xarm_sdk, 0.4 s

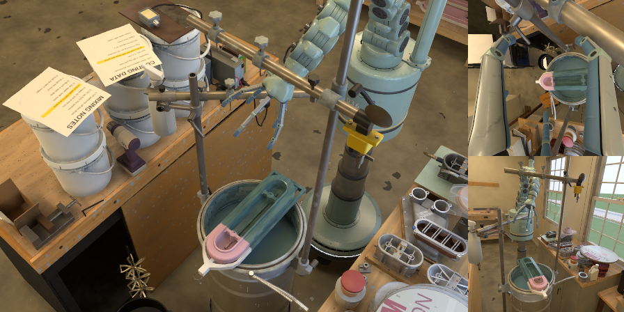R 603 -141 427, 39 -36 -85, -31 81 -49, 182, tips 0 -100 191, 93 -30 192, 59 81 192, -59 81 192, -95 -31 192. Camera 1443 519 1525, -49 -42 -76, -64 77 -2
arm.set_servo_cartesian([602.8, -141.3, 426.8, -149.8, 12.1, -152.1])
arm.set_gripper_position(850)
arm.move_thumb(0.0, -100.3, 191.4)
arm.move_index(93.1, -30.2, 192.2)
arm.move_middle(58.8, 80.9, 191.5)
arm.move_ring(-58.8, 80.9, 191.5)
arm.move_little(-95.1, -30.9, 191.5)

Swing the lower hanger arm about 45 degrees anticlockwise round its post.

arm.set_servo_cartesian([570.3, -183.7, 424.0, -150.1, 12.0, -150.2])
arm.move_thumb(0.0, -100.1, 191.5)
arm.move_index(99.4, -32.7, 189.9)
arm.move_middle(58.7, 80.8, 191.6)
arm.move_ring(-58.7, 80.8, 191.6)
arm.move_little(-95.0, -30.9, 191.6)
